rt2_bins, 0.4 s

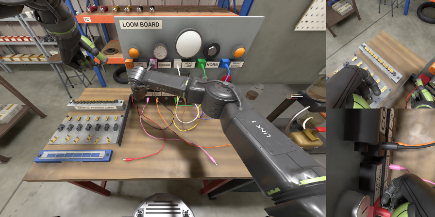R 636 166 135, 64 67 -37, 1 -50 -87, 12, tips 18 28 107, 17 66 108, 6 43 71, -10 40 65, -22 39 57. L 479 207 348, 23 -47 -85, -37 -85 37, 11, tips 18 -28 107, 18 -65 108, 7 -44 74, -10 -40 66, -22 -39 59. Base. Head 0 47. Camera 104 2 545, 68 0 -73, 0 -100 0

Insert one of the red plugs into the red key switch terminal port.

0 119 126 130 128 128 128 227 128 128 128 128 128 129 128 128 131 128 128 129 128 128 129 123 126 120 128 128 129 226 128 128 128 128 128 128 128 128 128 128 128 128 128 128 128 128 128 128 128 128
